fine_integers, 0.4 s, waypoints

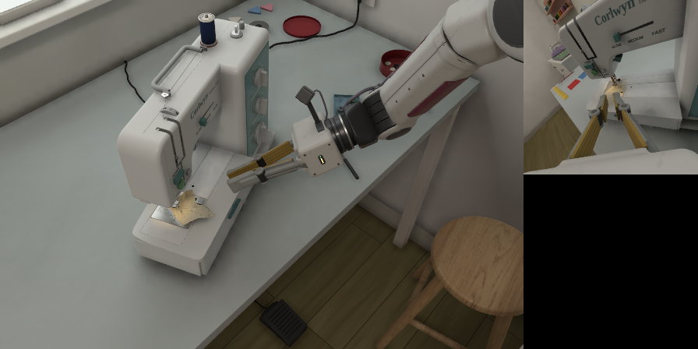R 629 94 900, 45 80 -41, 79 -57 -24, 15. Camera 168 420 1536, 52 -42 -74, -64 -77 0
62867,9445,89994,-20199,-8484,-11231,1498

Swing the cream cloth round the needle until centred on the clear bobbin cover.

58036,9179,91755,-20176,-8536,-11227,9033
